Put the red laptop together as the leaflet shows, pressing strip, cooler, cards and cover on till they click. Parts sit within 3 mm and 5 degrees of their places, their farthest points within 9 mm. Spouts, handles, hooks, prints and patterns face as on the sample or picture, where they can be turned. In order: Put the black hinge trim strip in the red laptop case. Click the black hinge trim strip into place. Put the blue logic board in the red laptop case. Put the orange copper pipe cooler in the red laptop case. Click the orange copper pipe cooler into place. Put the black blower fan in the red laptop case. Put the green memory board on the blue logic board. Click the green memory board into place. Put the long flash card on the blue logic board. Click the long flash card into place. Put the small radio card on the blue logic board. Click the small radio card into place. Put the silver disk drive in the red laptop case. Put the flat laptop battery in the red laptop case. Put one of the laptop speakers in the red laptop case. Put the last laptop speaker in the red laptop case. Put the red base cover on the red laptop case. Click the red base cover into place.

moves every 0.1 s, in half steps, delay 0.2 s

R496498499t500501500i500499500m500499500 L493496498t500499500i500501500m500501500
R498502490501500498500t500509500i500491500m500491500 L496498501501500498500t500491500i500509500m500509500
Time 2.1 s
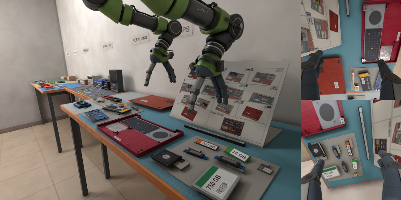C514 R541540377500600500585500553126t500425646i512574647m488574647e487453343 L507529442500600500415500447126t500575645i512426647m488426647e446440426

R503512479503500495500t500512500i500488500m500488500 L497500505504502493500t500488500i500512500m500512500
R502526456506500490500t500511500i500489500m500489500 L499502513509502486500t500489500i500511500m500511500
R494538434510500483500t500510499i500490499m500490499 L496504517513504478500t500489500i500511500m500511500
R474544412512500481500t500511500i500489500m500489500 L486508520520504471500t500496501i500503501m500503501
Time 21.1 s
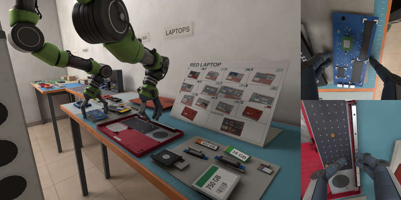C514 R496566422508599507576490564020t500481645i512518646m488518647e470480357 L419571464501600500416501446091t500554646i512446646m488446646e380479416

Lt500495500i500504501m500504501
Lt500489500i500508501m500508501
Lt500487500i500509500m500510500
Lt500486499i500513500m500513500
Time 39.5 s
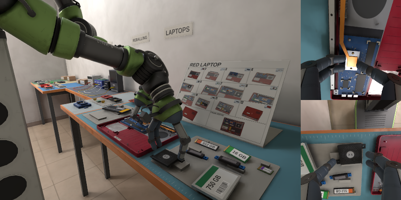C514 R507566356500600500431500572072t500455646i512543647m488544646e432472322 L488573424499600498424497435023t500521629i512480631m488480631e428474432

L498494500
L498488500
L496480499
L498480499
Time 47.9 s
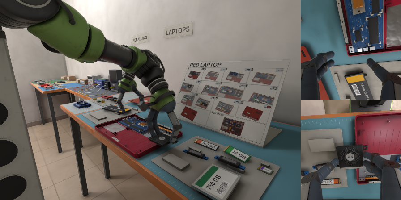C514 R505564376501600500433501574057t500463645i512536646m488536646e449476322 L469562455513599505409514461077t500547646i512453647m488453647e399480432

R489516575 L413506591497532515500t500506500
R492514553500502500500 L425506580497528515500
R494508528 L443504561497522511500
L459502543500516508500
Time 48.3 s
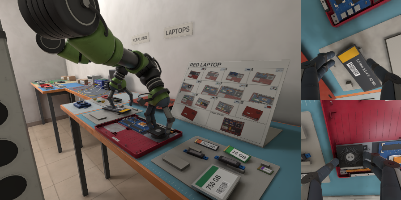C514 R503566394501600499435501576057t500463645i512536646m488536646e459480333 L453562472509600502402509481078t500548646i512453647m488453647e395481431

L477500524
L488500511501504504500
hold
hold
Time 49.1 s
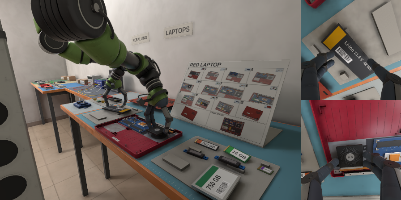C514 R502567398501600499435501576057t500463645i512536646m488536646e461480337 L445563481502600500400502492079t500549646i512453647m488452647e396480432

hold
hold
L500498498
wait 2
R500508500
R500514500
R500516500
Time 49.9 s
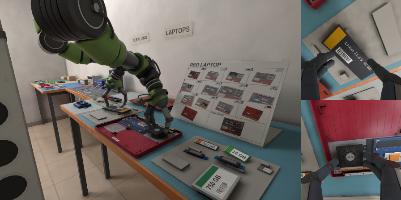C514 R502567398501600499435501576057t500463645i512536646m488536646e461480337 L445563481502600500400502492079t500549646i512453647m488452647e396480432

R500512500501500498500
R500508500
R500506500
R500504498500500500500
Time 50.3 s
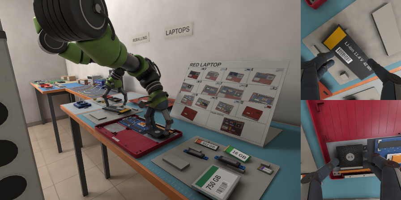C514 R502570398501600500435501576057t500463645i512536646m488536646e461480338 L445563481502600500400502492079t500549646i512453647m488452647e396480432

hold
hold
hold
Rt500506500i500495500m500496500
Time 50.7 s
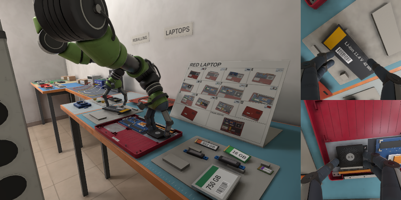C514 R503571398501600500435501576057t500463645i512536646m488536646e461480338 L445563481502600500400502492079t500549646i512453647m488452647e396480432

Rt500499500i500499500m500499500
Rt500499500i500501500m500501500
Rt500498500i500503500m500503500
Rt500498500
hold
Ri500502500
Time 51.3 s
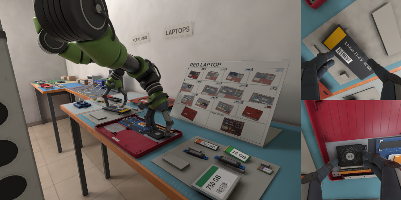C514 R503571398501600500435501576061t500460645i512538647m488538646e461480338 L445563481502600500400502492079t500549646i512453647m488452647e396480432

Rm500501500
R498498499
R498494499
R498486499
R500476498500500502500
R500474500
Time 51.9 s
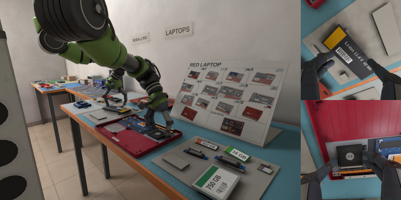C514 R502570398501600500435501576064t500459645i512540647m488540646e461480338 L445563481502600500400502492079t500549646i512453647m488452647e396480432

hold
hold
R498498499
hold
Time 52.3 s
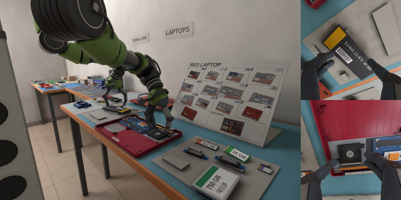C514 R503567398500600500435500576064t500459645i512540647m488540646e461480337 L445563481502600500400502492079t500549646i512453647m488452647e396480432

hold
Rt500498501i500502501m500502501
Rt500490502i500510502m500510502
Rt500480502i500521502m500518502
Rt500475500i500524500m500527500
Rt500477499i500523498
Rt500484498i500515498m500516498
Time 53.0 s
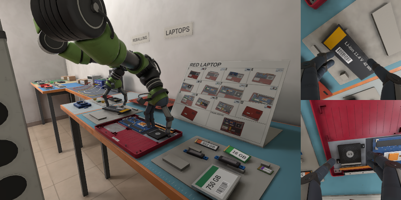C514 R502567398500600500435500576083t500449647i512550649m488549648e461480336 L445563481502600500400502492079t500549646i512453647m488452647e396480432

hold
Ri500503499
hold
R501492498500502500500t500509500i500492500m500491500 L498500499500504500500
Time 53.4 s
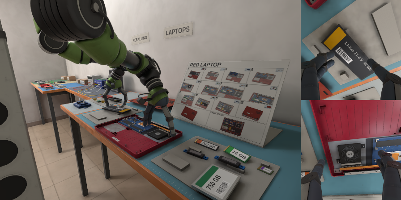C514 R502567398500600500435500576126t500425646i512574647m488573647e461480336 L445563481502600500400502492079t500549646i512453647m488452647e396480432

R507482494500506500500t500512500i500488500m500488500 L498498499500508500500
R516478488501514498500t500511500i500489500m500489500 L500498498500516500500
R526482479503524497500t500510499i500490499m500490499 L500498498502526500500
R534490471505534497500t500511500i500489500m500489500 L500500500502534500500
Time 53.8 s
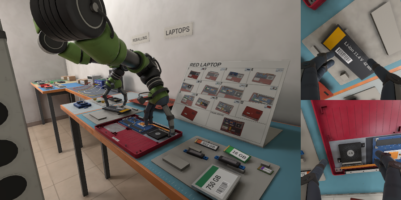C514 R503565398500600500437500578113t500434646i512564647m488564647e461480336 L445563481502600500400502495079t500549646i512453647m488452647e395480432

R543496465505542497500t500511500i500489500m500489500 L500500500502542500500
R548498462505546497500t500511500i500488500m500488500 L500498500500546500500
R550498461507548496500t500511498i500489497m500489496 L500498498500548500500
R550498461507548496500t500511494i500488493m500489492 L498500499500548500500
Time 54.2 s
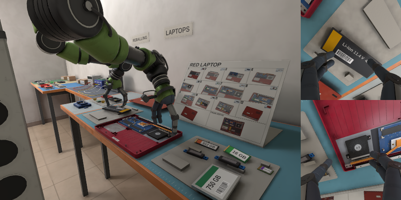C514 R509563393502600503454499589087t500447646i512552647m488551647e459480336 L445563481502600500401503515079t500549646i512453647m488452647e394481431

R550496461507548496500t500512488i500487486m500487485 L498500499502548500500
R552496459507548496500t500512486i500488487m500488488 L498498499502548500500
R552496459507550496500t500511489i500490491m500489492 L498498499502548500500
R552498461508550498500t500511494i500490496m500490497 L498500500500548500500
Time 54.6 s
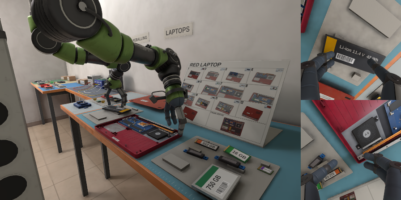C514 R518563386505600506481495598056t500462638i512535637m488534636e458480338 L445563481502600499410502543079t500549646i512453647m488452647e391481429

R552496461508548498500t500510498i500494499m500494499 L500500500500550500500
R550496461510548500500t500505500i500495500m500495500 L500500500500550500500
R550496459510548500500t500501500i500499500m500499500 L500498498500548500500
R550496461510548500500t500502499i500497499m500497499 L500498498502548500500
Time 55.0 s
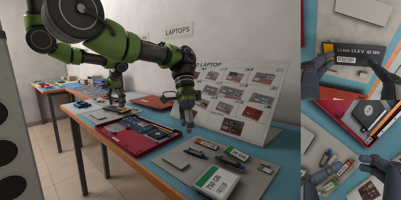C514 R529563379509599510513489599031t500476629i512524631m488524631e459480342 L445563481501600498428502570079t500549646i512453647m488452647e387480426

R550496461510548500500t500501500i500499500m500499500 L498498499502548500500
R552496461510548500500t500503499i500498499m500498499 L498500499502548500500
R552496461511548502500t500505498i500496499m500496499 L500498500500548500500
R550498459511548502500t500500501i500500501m500499500 L498498499500548500500
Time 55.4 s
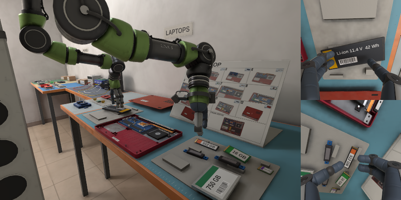C514 R538562373512598513540483590028t500477629i512522630m488522630e463481345 L445563481501600498451502587079t500549646i512453647m488452647e383480424

R552496461511548502500t500499501i500500501m500501501 L498498500500548498500
R550498459511548503500m500502501 L498498499500546498500
R552500461513548503500 L498500499500542498500
R546508462513544503500 L500500498500534500500
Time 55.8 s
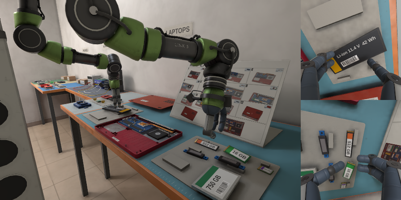C514 R547562366515598516564478573026t500478629i512521631m488521631e470480348 L445563481500600498477503597079t500549646i512453647m488452647e379479421

R543518465511540503500 L498500500500524500500
R534526471509532502500 L500498500502516500500
R526526479507524502500
R515520486504516501500
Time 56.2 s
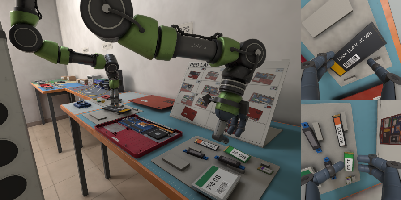C514 R555565360517597519580475554027t500477629i512521631m488522631e478480348 L445563481500600497494503600079t500549646i512453647m488452647e378479420

hold
hold
hold
hold
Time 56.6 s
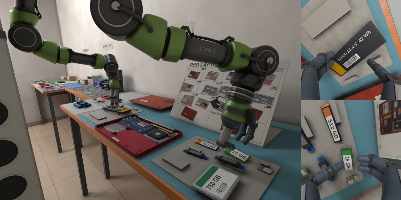C514 R557567358518596520584475548027t500477629i512521631m488522631e481479348 L445563481500600498496502600079t500549646i512453647m488452647e377479420

hold
R501506498496498501500
R502512493494498501500
R502526493494498501500
R501536496
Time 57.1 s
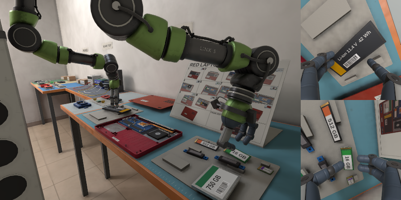C514 R557568358518597519584475548027t500477629i512521631m488522631e481479348 L445563481500600498496502600079t500549646i512453647m488452647e377479420

R498534499
R498522500
R498510500
hold
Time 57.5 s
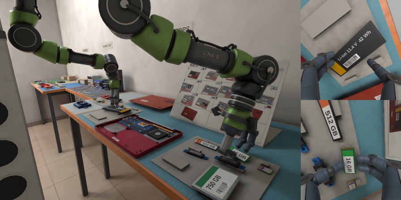C514 R558573357517597517584477549027t500477629i512521631m488522631e485478348 L445563481500600498495502600079t500549646i512453647m488452647e377479420

hold
hold
Rt500499501
hold
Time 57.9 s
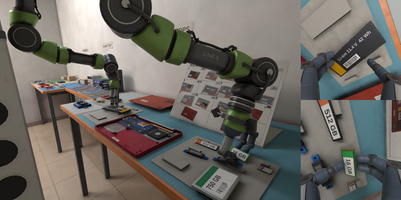C514 R558574357517597517584477549026t500478629i512521631m488522631e486478348 L445563481500600498495502600079t500549646i512453647m488452647e377479420

hold
Rt500504501i500495500m500495500
hold
Rt500504501i500495500m500495500
Rt500504501i500495500m500495500
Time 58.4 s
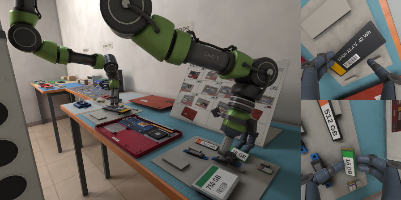C514 R558574357517597517584477549025t500479629i512521631m488521631e486478348 L445563481500600498495502600079t500549646i512453647m488452647e377479420

Rt500502499i500498499m500498499
Rt500504498i500496498m500496498
Rt500504497i500496498
Ri500497499m500497499
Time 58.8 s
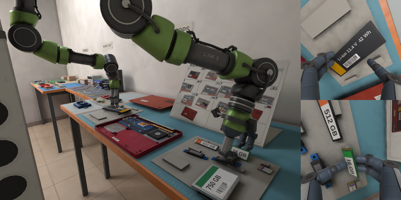C514 R558574358517597517584477549014t500484629i512515631m488515631e486478348 L445563481500600498495502600079t500549646i512453647m488452647e377479420

Rt500499502i500501501m500500501
Rt500499502i500501501
Rt500501500i500499500m500499500
hold
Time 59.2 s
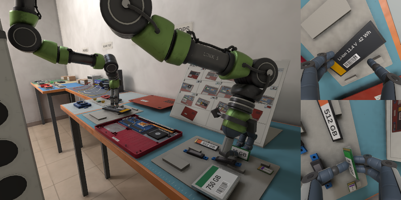C514 R558574358517597517584477549008t500487627i512512629m488512629e486478348 L445563481500600498495502600079t500549646i512453647m488452647e377479420

hold
Rt500502499i500498499m500498499
hold
Rt500501500i500499500m500499500
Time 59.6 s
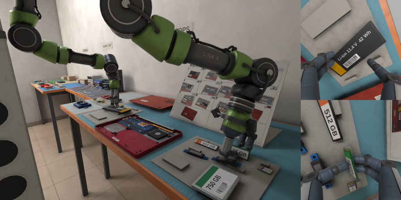C514 R558574358517597517584477549007t500488628i512511630m488512630e486478348 L445563481500600498495502600079t500549646i512453647m488452647e377479420

Rt500499501i500500501m500500501
hold
Rt500500501
hold
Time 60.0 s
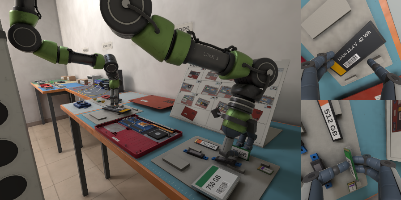C514 R558574358517597517584477549005t500488628i512510629m488511630e486478348 L445563481500600498495502600079t500549646i512453647m488452647e377479420

Rm500499500
R498500499497498503500t500501500
R498498499490494509500
R498496499485490514500i500499500
R498496499481486517500
R496496499480484517500
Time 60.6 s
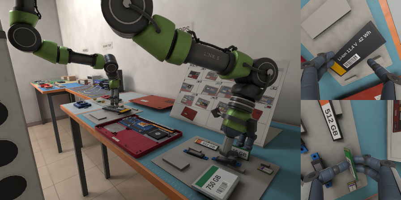C514 R557574357515598515584479551005t500489628i512510630m488511630e487478349 L445563481500600498495502600079t500549646i512453647m488452647e377479420

R496496499480484517500t500501500m500499500
R495496497483488514500
R496496499i500499500m500498499
R496496499495498503500
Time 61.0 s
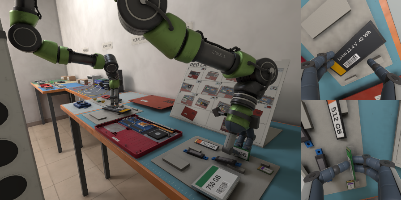C514 R557574357503600504580495560004t500489628i512509630m488511631e496475352 L445563481500600498495502600079t500549646i512453647m488452647e377479420

hold
Rt500501500
Rm500499500
hold
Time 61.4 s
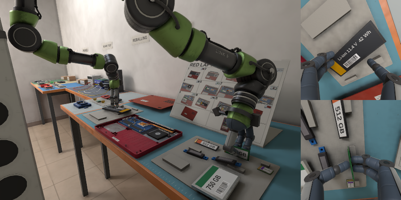C514 R557574357500600500579500562002t500490628i512509630m488510630e497475353 L445563481500600498495502600079t500549646i512453647m488452647e377479420

R500492500 L498500500
R500484500i500499500
R497476503t500502499m500499499
R490472511502498500500
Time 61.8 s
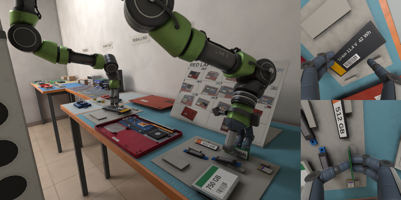C514 R557573357500600500579500562002t500490629i512509630m488509630e496475352 L445563481500600498495502600079t500549646i512453647m488452647e377479420

R482472529i500498499m500498499
R471476550
R457484576
R445490598500498500500
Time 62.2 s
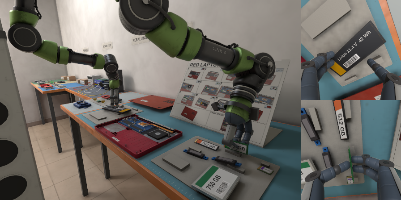C514 R555569360501600501578499562001t500491628i512508630m488509630e491476353 L445563481500600498495502600079t500549646i512453647m488452647e377479420

R436496608t500502499
R435496613500496500500
R430500612i500498499
R430502610500498502500
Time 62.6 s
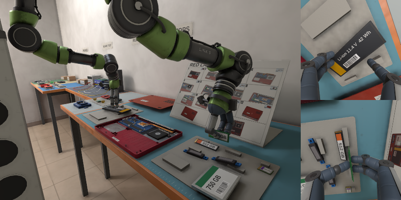C514 R548567373501600500578499563001t500491628i512508630m488509630e487477355 L445563481500600498495502600079t500549646i512453647m488452647e377479420

R432510601499498504500m500498500
R439514587496498509500
R452516567494498510500
R466516547494500510500t500503499m500498499
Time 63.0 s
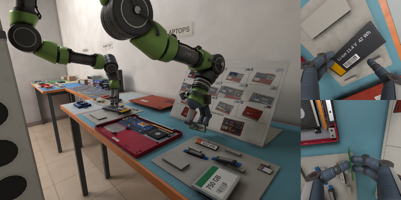C514 R536568392500600499577500564000t500491628i512508630m488509630e484478359 L445563481500600498495502600079t500549646i512453647m488452647e377479420

R480510528i500497499
R491504513
hold
Rm500497499
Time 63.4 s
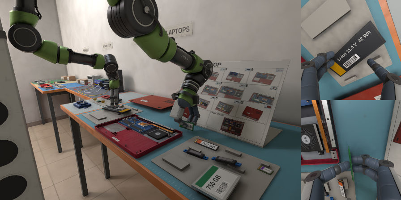C514 R529571402495600495576506564000t500491629i512508630m488508630e488476366 L445563481500600498495502600079t500549646i512453647m488452647e377479420

hold
hold
R500508500499498502500
R500516500497498503500
